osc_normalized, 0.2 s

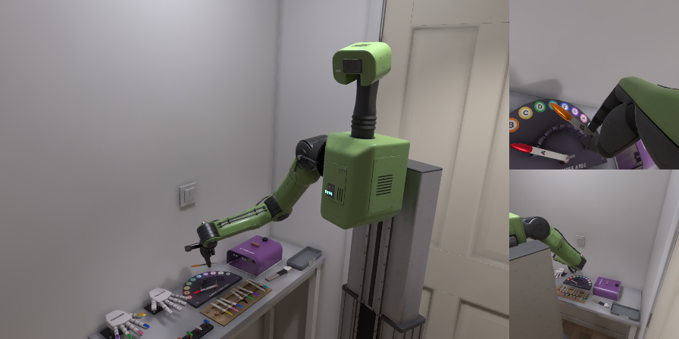R 291 -525 137, -22 -6 -97, -19 -98 10, 1, tips 15 35 124, 16 57 126, 6 44 72, -10 40 64. Base. Camera 802 750 902, -47 -84 -26, -88 48 3

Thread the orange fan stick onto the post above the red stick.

[0.008, -0.001, 0.008, -0.007, -0.004, -0.052, 1.00, 0.000, 0.000, 0.000, 0.000, 0.000, 0.000, 0.000, 0.000, 0.000, 0.000, 0.000, 0.000, 0.000, 0.000, 0.000]
